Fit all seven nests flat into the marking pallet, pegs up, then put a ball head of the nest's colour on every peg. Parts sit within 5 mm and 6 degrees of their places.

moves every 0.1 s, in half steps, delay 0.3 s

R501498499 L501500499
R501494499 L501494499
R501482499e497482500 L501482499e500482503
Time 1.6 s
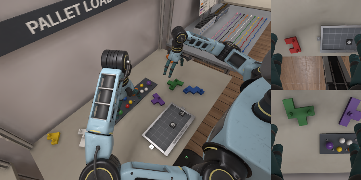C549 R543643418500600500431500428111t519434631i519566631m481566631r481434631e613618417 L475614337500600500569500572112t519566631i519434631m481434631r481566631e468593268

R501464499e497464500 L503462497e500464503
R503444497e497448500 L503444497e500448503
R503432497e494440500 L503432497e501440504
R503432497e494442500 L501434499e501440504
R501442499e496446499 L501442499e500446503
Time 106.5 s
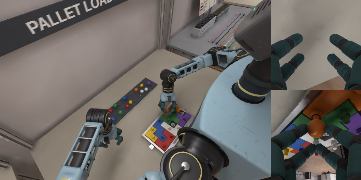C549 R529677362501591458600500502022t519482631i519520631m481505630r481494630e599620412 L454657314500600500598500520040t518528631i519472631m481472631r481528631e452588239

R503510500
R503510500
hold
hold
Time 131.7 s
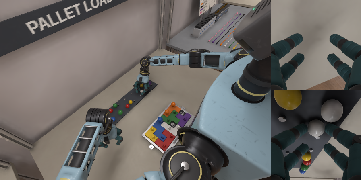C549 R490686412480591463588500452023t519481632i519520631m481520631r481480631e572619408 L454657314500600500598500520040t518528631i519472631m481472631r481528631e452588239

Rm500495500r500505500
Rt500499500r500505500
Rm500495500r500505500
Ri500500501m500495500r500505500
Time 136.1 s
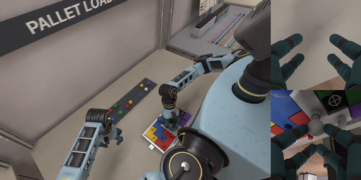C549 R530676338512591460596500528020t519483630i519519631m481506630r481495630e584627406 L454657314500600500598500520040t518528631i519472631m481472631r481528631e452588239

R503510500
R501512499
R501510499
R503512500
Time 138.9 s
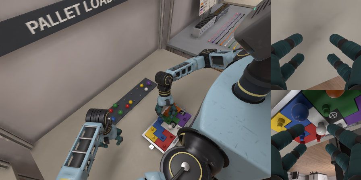C549 R521669358505591458599500511032t519476631i519525631m481524631r481476631e589620412 L454657314500600500598500520040t518528631i519472631m481472631r481528631e452588239

R433514659501540501500
R433518659501540501500
R433520659501542501500
R433520657503542503500
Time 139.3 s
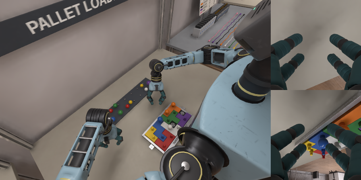C549 R510671384496590457599499489032t519476631i519525631m481524631r481476631e588617414 L454657314500600500598500520040t518528631i519472631m481472631r481528631e452588239

R434520652504540501500
R443518633504534501500
R456514606503528500500
R471510571504520501500
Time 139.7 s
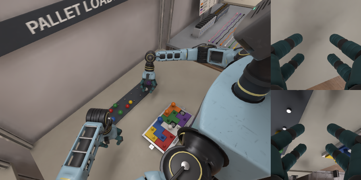C549 R499674410486590459594499467032t519476631i519525631m481524631r481476631e578615413 L454657314500600500598500520040t518528631i519472631m481472631r481528631e452588239

hold
hold
R500500503503502500500
hold
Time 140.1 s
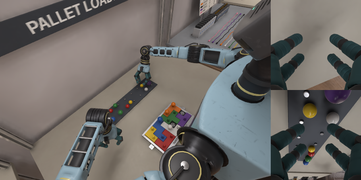C549 R492676428480590461588499453032t519476631i519525631m481524631r481476631e568612410 L454657314500600500598500520040t518528631i519472631m481472631r481528631e452588239

hold
hold
R501512493
R500526489
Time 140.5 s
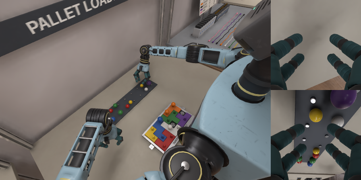C549 R491676429479590463588500452032t519476631i519525631m481524631r481476631e567612410 L454657314500600500598500520040t518528631i519472631m481472631r481528631e452588239

R499540484
R497546486
R497542489
R500534492
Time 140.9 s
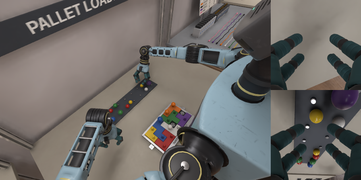C549 R491679428479591463588500452032t519476631i519525631m481524631r481476631e566613409 L454657314500600500598500520040t518528631i519472631m481472631r481528631e452588239

R501520493
hold
hold
Rt500504500i500495500m500496500r500505500
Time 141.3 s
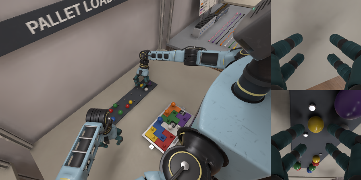C549 R490686426480591463588500452032t519476631i519525631m481524631r481476631e564615407 L454657314500600500598500520040t518528631i519472631m481472631r481528631e452588239

hold
Ri500495500m500496500
Rt500504500i500495500m500496500r500505500
Ri500495500m500496500r500505500
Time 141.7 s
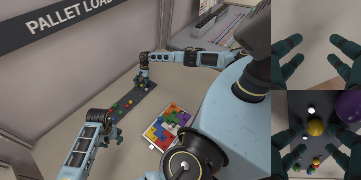C549 R490686426480591463588500452029t519477631i519523631m481523631r481477631e564615406 L454657314500600500598500520040t518528631i519472631m481472631r481528631e452588239

Rt500501500i500499499m500496500
Rt500499500i500500499m500496500r500505500
Rm500496500r500505500
Rt500499500m500496500
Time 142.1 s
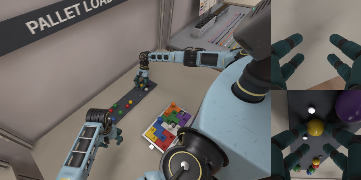C549 R490686426480591463588500452022t519480631i519519632m481518631r481483631e564615406 L454657314500600500598500520040t518528631i519472631m481472631r481528631e452588239

Rm500496500r500505500
Rm500496500r500505500
Rm500496500
Ri500501500m500499500r500505500
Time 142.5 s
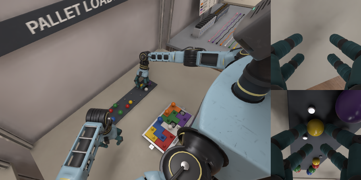C549 R490686426480591463588500452024t519479631i519520631m481514631r481488631e564615406 L454657314500600500598500520040t518528631i519472631m481472631r481528631e452588239

Ri500499500r500501500
Rt500504499i500494499m500495498r500505498
Rt500508498i500488497m500489496r500510495
Rt500510497i500485495m500486494r500513493
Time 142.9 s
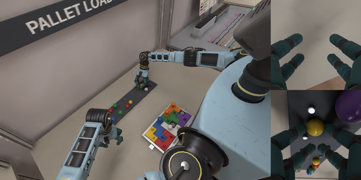C549 R490686426480591463588500452024t519479631i519520631m481511631r481493631e564615406 L454657314500600500598500520040t518528631i519472631m481472631r481528631e452588239

Rr500511494
Rt500510497i500486495r500511494
R503488500
R503466500t500509497
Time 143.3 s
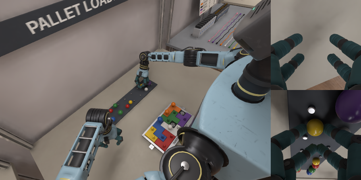C549 R490686426480591463588500452020t519481630i519517631m481507630r481496630e564615406 L454657314500600500598500520040t518528631i519472631m481472631r481528631e452588239

R504440493500498500500
R507416479500496500500
R513416448500492500500
R520436407500484500500
R527464371500478500500
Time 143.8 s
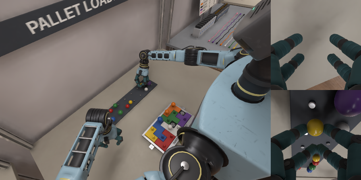C549 R490681425480591463588500452019t519481630i519517631m481507630r481496629e568613410 L454657314500600500598500520040t518528631i519472631m481472631r481528631e452588239

R532482350497474500500
R533492340497472500500
R533494338496472499500
R533496338497472500500
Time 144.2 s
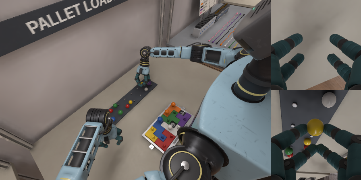C549 R492671411483591463591501459019t519481630i519517631m481507630r481496629e577614413 L454657314500600500598500520040t518528631i519472631m481472631r481528631e452588239

R533496338497472500500
R533496338497472500500
R532496336496472499500
R532494339499472499500
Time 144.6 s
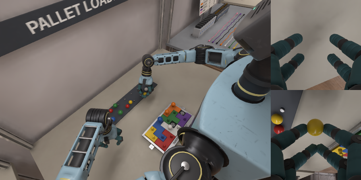C549 R497670385488591460596501474019t519481630i519517631m481507630r481496629e580618412 L454657314500600500598500520040t518528631i519472631m481472631r481528631e452588239

R532494339499472499500
R532500350499474499500
R527510369497478500500
R520522404499484501500
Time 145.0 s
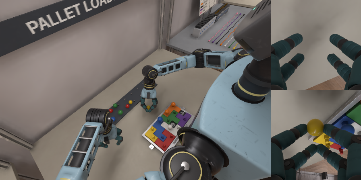C549 R501670358495591459599500489019t519481630i519517631m481507630r481496629e575621408 L454657314500600500598500520040t518528631i519472631m481472631r481528631e452588239

R514536443499490501500
R509538475
hold
hold
